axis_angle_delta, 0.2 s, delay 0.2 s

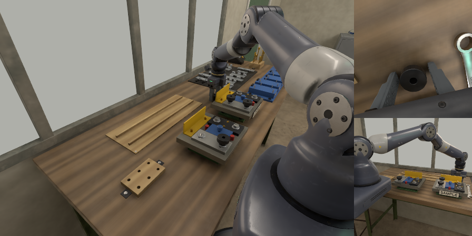R 497 -491 6, 0 0 -100, -11 -99 0, 52. Base. Camera 157 352 438, 48 -69 -54, -81 -58 2

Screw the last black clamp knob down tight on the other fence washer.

position: 0.0 0.0 -0.3; gripper: 1.2
